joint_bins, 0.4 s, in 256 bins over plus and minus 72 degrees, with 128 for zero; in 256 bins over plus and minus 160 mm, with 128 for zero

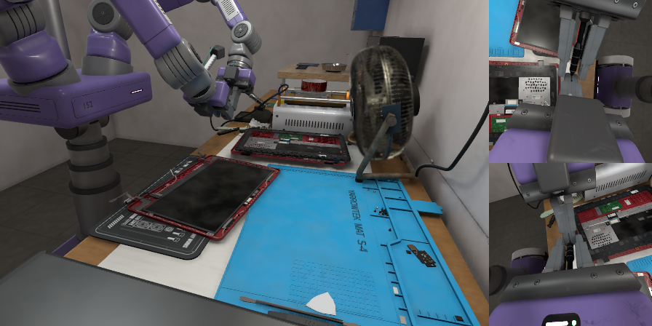R joints 10 51 1 98 52 45 43, 497 -38 115, 8 81 -58, 100 -9 0, 22. L joints 13 58 27 91 -13 38 -82, 498 -14 102, -5 -57 -82, -100 9 0, 1. Torso joints 204. Camera 754 -728 298, -25 88 -41, 96 28 2

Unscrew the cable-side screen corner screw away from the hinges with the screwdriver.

123 124 124 129 124 127 135 59 128 128 128 128 128 128 128 1 128
